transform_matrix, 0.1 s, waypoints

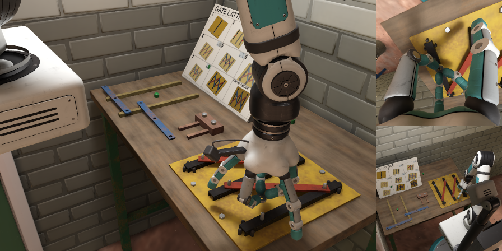R 423 -213 60, 0 1 -100, 98 22 1, 15, tips 0 -15 133, 92 -30 144, 9 12 132, -9 13 133, -89 -29 145. Base. Camera 40 -538 512, 48 71 -52, 83 -56 0
matrix: -0.216 0.976 0.004 0.423 0.976 0.216 0.008 -0.213 0.007 0.005 -1.000 0.060; gripper: 0.015; thumb: 0.000 -0.015 0.133; index: 0.092 -0.030 0.144; middle: 0.009 0.012 0.132; ring: -0.009 0.013 0.133; little: -0.089 -0.029 0.145
base: 0.000 0.000 0.000

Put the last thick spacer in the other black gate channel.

matrix: -0.224 0.975 0.005 0.421 0.975 0.224 -0.002 -0.225 -0.003 0.005 -1.000 0.045; gripper: 0.000; thumb: 0.000 -0.010 0.129; index: 0.091 -0.029 0.145; middle: 0.006 0.008 0.129; ring: -0.006 0.008 0.129
base: -0.001 0.001 0.000
